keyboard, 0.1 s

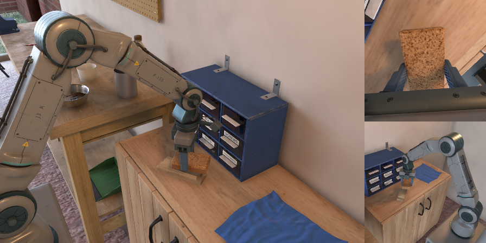R 9 636 777, 1 100 0, -28 0 -96, 62. Camera 716, -1 54 84, 100 1 0

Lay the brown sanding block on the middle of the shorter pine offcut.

> a8 f1 w8 e2 x10
